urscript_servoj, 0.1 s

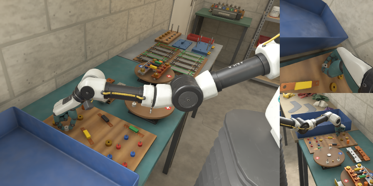R joints 52 -9 40 4 -56 -16, 690 -106 16, 0 0 -100, 94 34 -1, 4, tips 15 33 124, 16 59 126, 7 44 68, -10 40 60, -21 40 54. Torso joints 396. Base. Camera 401 437 598, 5 -83 -56, -98 -14 12
servoj([0.9072, -0.1531, 0.6985, 0.0650, -0.9749, -0.2760])
rq_move(245)
set_thumb([0.015, 0.033, 0.124])
set_index([0.016, 0.059, 0.126])
set_middle([0.007, 0.044, 0.068])
set_ring([-0.010, 0.040, 0.060])
set_little([-0.021, 0.040, 0.054])
set_torso([0.396])
set_base([0.000, 0.000, 0.0000])

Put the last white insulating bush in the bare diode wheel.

servoj([0.9033, -0.1532, 0.7143, 0.0644, -0.9867, -0.2755])
rq_move(255)
set_thumb([0.016, 0.042, 0.121])
set_index([0.017, 0.049, 0.123])
set_middle([0.007, 0.044, 0.065])
set_ring([-0.010, 0.041, 0.057])
set_little([-0.021, 0.040, 0.053])
set_base([0.000, 0.000, 0.0002])
